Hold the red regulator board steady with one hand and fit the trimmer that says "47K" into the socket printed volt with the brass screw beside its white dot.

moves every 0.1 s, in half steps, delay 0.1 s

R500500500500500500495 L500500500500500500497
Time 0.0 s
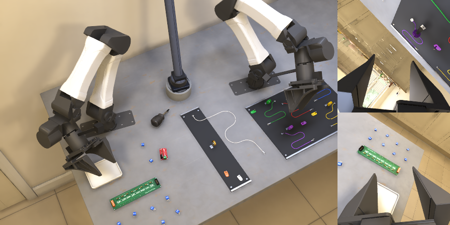C555 R448750378552559438459454421075 L603750430509560420567556549075

R503502505499496504500 L493500496500502498500
R507506513497488511494 L481498488500502492494
R513510521495478522500 L469496481501504485500
R518514531493468531496 L461496475501502479497
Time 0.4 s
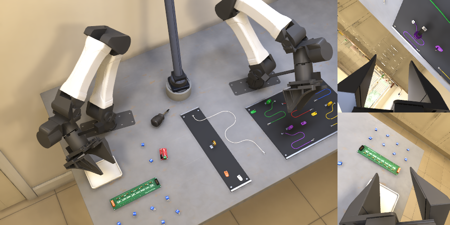C555 R448750379552559439461453421065 L600750429508559420569555547069

R522518538491462537500 L462496470500500475500
R521522544490460542495 L461494466499498471497
R520524547490458544500 L462492462499494469500
R518524547490458544495 L463488460498492467497
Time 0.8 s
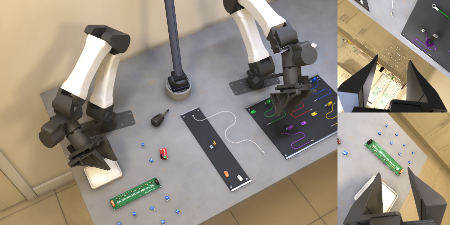C555 R452752383553564444482444419056 L590750425506559419579547540063

R517526545492456543500 L465488459496490466500
R515526546492456545496 L467486459495490464497
R515526546492458545500 L467482457493490465500
R515526546491458546495 L466476455491490465497
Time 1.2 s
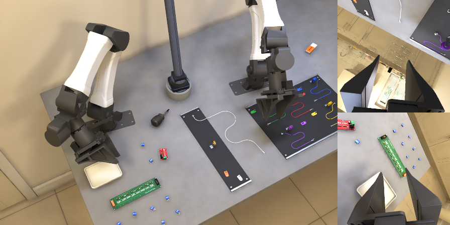C555 R455754388551571451510438422047 L579750420510559420587534535057

R513528546491460546500 L464472453490492466500
R513528544492460545495 L460474454490494466497
R512530542492460545500 L458474455490494466500
R512532542492462545496 L457474457490496467497
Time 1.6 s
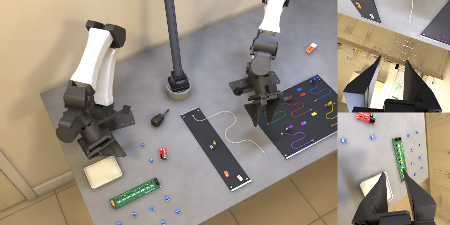C555 R459756394546577456538438432037 L570748415516556419593519532051

R512530540492462545500 L456472455490496467500
R508528539492464545497 L454474454490498467500
R503526538491466546500 L449476453490500467500
R501526537491466546500 L446480456490502467500
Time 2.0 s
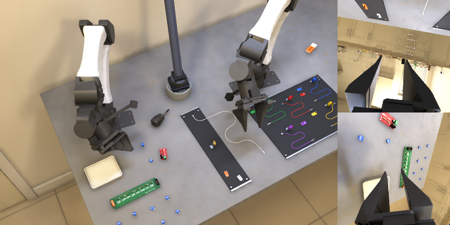C555 R463759401540583461563444446030 L561746409522552417596505529048

R501526537491468546500 L444480458490504467500
R500526535491468546500 L445480460492504467497
R500524533489470546500 L447478459492504467497
R501524531489472546500 L447478459494506466500
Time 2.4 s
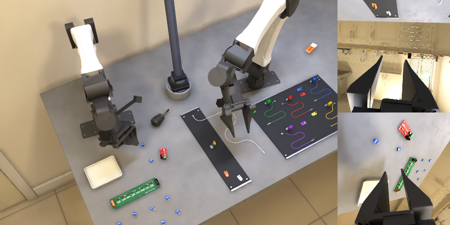C555 R466762407533587464583455466030 L551745403525547416597491524045

R500522527487474546500 L449480461494506466500
R499520523484476545500 L449482461494506466500
R499518521484476545500 L450482463494506466500
R498516519482476544500 L452482464494506468500
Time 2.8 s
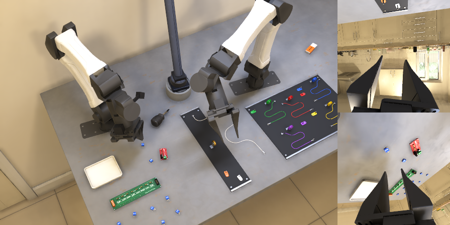C555 R469765413522591465595472487030 L541744398528542414595478520045

R498514517483476541500 L457482467495506472500
R497512515482478537500 L464482472496504474500
R498508511485482532500 L470484477497504478500
R500506508486486526500 L475484481497504480500
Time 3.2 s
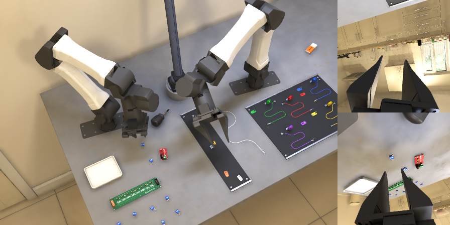C555 R471768418511592462599490506030 L534742393530538412593466517045

R499504502488492519500 L482488486
hold
R495498495
hold
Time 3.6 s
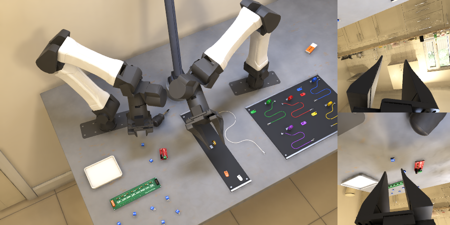C555 R471769419506591459599500513030 L531741391530536412591461515045

R497498497497502503492
R498508492500502502500
R503524485504504499500
R505538480506504499500
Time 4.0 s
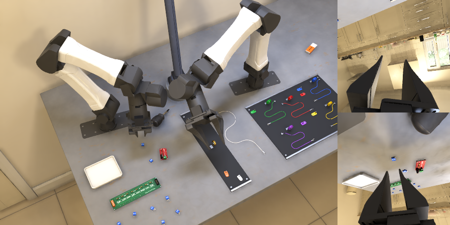C555 R471769419504591458599501511022 L531741391530536412590460515045

R512544483507502496500
R518536487507498494500
R520522491
hold
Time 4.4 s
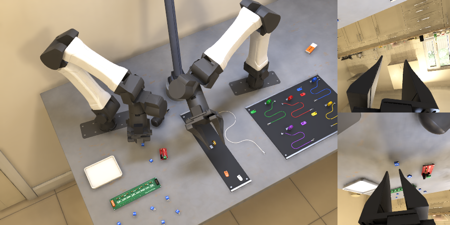C555 R470775416501592461600502507022 L531741391530536412590460515045

hold
R510502500
R509508502501500498500
R509516504
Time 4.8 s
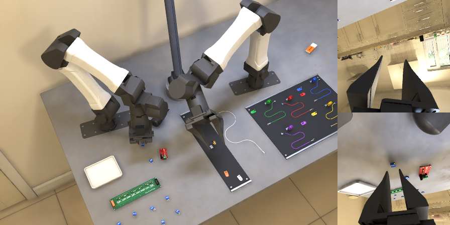C555 R472776416503592461600500509022 L531741391530536412590460515045

R509520504503502497500
R511520503
R511514502
hold
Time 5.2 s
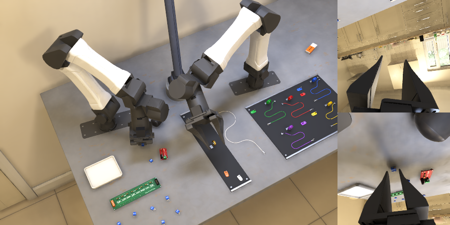C555 R472778416502593462600501509022 L531741391530536412590460515045

hold
hold
hold
hold
R504502501501502498494
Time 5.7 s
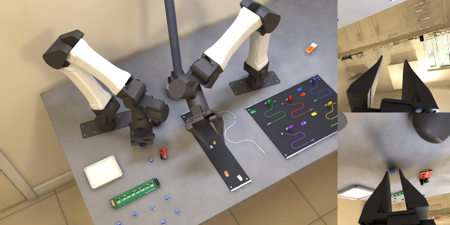C555 R472779416503592462600500509022 L531741391530536412590460515045

hold
R505502503501502498494
hold
R504500501501500498497
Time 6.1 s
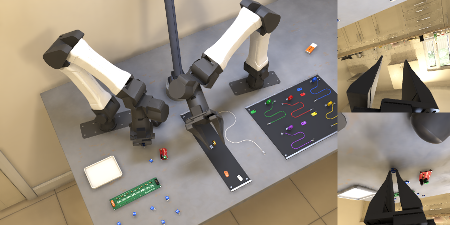C555 R473779416503592462600500508011 L531741391530536412590460515045

hold
R502500501502500500497
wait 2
R504476501503502497500
R506454499509502494500
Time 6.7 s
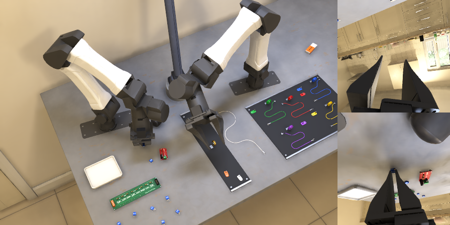C555 R473779416503593462600500508009 L531741391530536412590460515045

R506448501519506487500
R501456506533506484500
R499470515545504483500
R505474521552502477500
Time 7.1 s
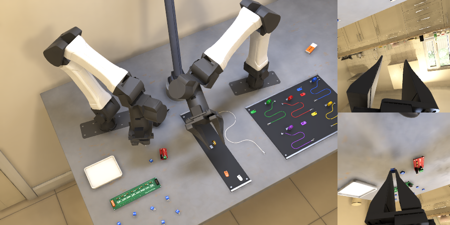C555 R474772413508594467600492501009 L531741391530536412590460515045

R512474522553500473500
R516472523554500470500 L498496500497500497500
R520470522554500468500 L480502511497506497500
R522468521554500466500 L455510527498514499500
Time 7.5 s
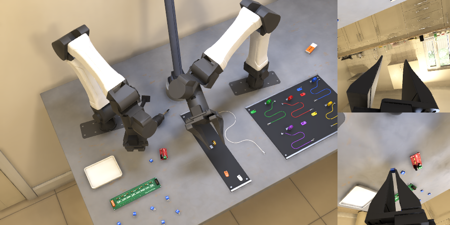C555 R474768413517598488598482492009 L531741391530536412590460515045

R522466521552502467500 L428520542500524498500
R522464521551502465500 L408524553500532498500
R521462520551502465500 L395526561500536500500
R521460520551504465500 L390526564498540500500
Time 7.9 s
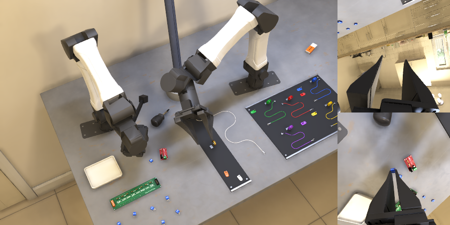C555 R476765413529595510594473482009 L521744398520535409591459504045

R523460517551504463500 L386528565499542502500
R522458515549506463500 L386532563500542502500
R520460514545506466500 L382534564501542504500
R517460512541506467500 L382536564501542504500
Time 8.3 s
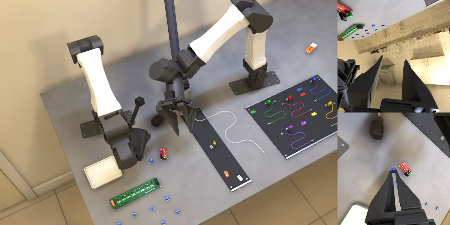C555 R478761414543585530589466470009 L505748408501535406589458485045

R515464511535506473500 L390534562501540504500
R513468509529504476500 L402528555501536504500
R510474508 L416520545499532504500
R508480506 L433514537499526504500
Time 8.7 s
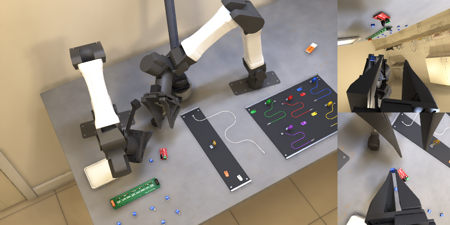C555 R480757414553574541584462461009 L490754418484536408585458469045

L452508524
hold
R503494503503500495500
R502494501
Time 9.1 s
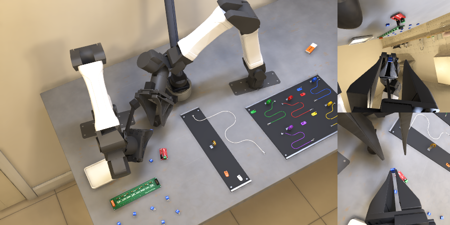C555 R480756415555571543583461460009 L483755422476536410583459462045

L491500498502504500488
L487500497508502500500
L485498496515500501484
L484502494522498499500
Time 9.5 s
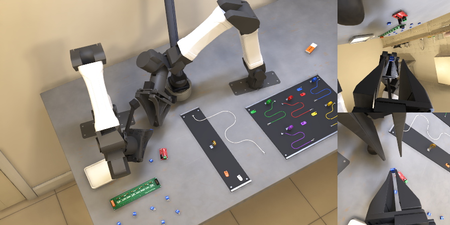C555 R480756415555571543582461459009 L482754421475536410583460461023

L490508494528496495500
L495514497529496493500
L500518502527496491500
hold
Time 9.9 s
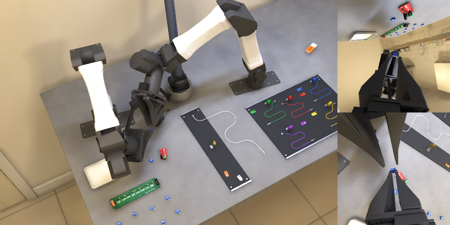C555 R480756415555571543582461459009 L478752419476543413585466460022

L511522510517500492500
hold
R502496501 L506514507
hold
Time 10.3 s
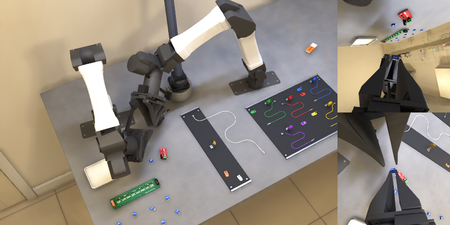C555 R480756415555571543582461459009 L479754419478549416584466458022

L500506498
L499508494502500500500
L500508490500502498500
L498508490500502498500
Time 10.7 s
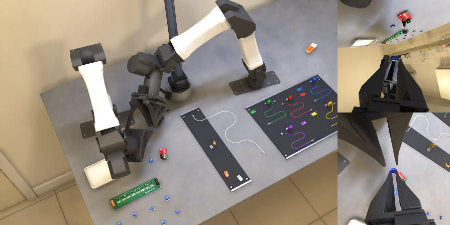C555 R480756415555571544582461460009 L480754419479550416584465458022

L496506493
hold
L495504497
hold
hold
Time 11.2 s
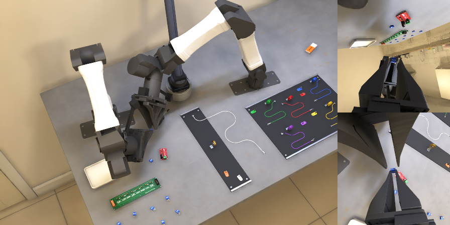C555 R480756415555571544582461460009 L480755418479550416584465458022

L498502499501502498500
hold
hold
L500502500
hold
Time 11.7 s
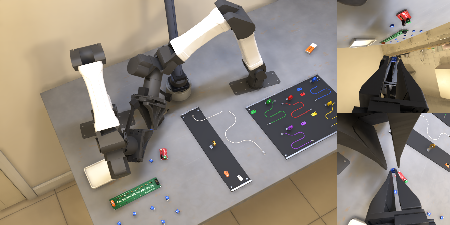C555 R480756415555571544582461460009 L480754417479550416584465458022

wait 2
L500504500503504495494
hold
L500504502501502496494
hold
L502506501501502496497
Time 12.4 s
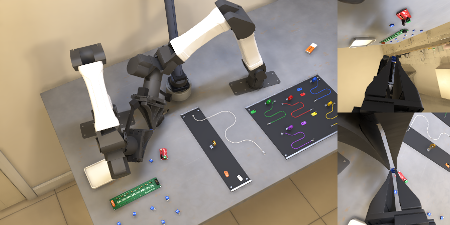C555 R480756415555571544582461460009 L479754417479550416584465458010

hold
L502506501501502498497
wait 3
R502496501501502498512
hold
